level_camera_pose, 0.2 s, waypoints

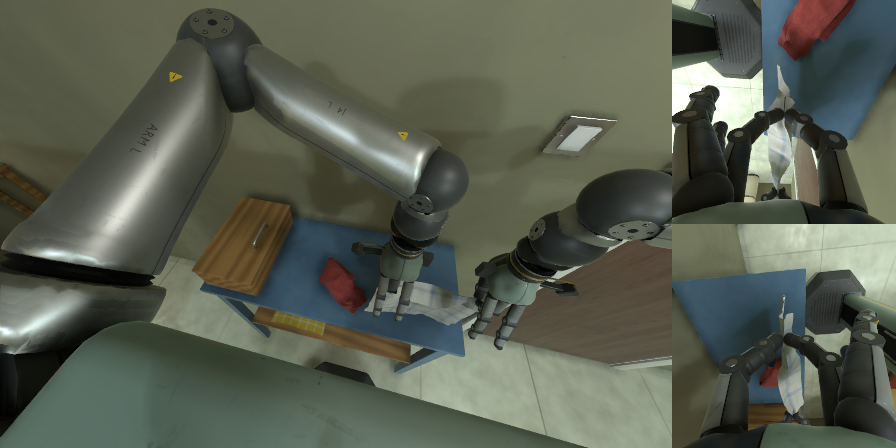R 316 487 175, 0 100 0, -24 0 -97, 0, tips 0 -10 145, 23 86 142, 0 7 146, -23 78 145. L 126 487 219, 0 100 0, 23 0 97, 0, tips 0 10 146, 23 -78 145, 0 -7 148, -23 -78 145. Base. Camera 728, 0 78 62, 100 0 0
R579622294500600500476500403000t500500500i500500500m500500500r500500500 L531622305500600500523500597000t500500500i500500500m500500500r500500500 B500500500

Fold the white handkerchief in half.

Rt500525486i500504498m500466477 Lt500472483m500540472
